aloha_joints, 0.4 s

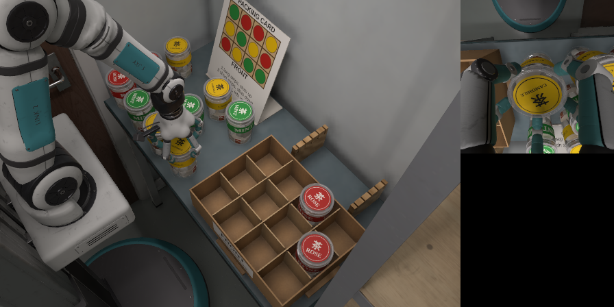R joints -9 10 144 0 26 -25, 373 50 170, 0 0 -100, 83 55 0, 83, tips 0 -49 147, 47 -15 147, 29 41 147, -29 40 147, -47 -15 147. Torso joints 799. Base. Camera 121 -552 1155, 30 43 -85, 80 -60 -2
[-0.156, 0.175, 2.505, -0.001, 0.459, -0.430, 0.53, 0.000, -0.049, 0.147, 0.047, -0.015, 0.147, 0.029, 0.041, 0.147, -0.029, 0.040, 0.147, -0.047, -0.015, 0.147, 0.799, 0.000, 0.000, 0.000]

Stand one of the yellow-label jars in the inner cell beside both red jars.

[0.002, -0.036, 2.445, 0.000, 0.729, -0.665, 0.43, 0.000, -0.037, 0.144, 0.031, -0.010, 0.143, 0.019, 0.026, 0.143, -0.019, 0.026, 0.143, -0.030, -0.010, 0.143, 0.799, 0.000, 0.000, 0.000]
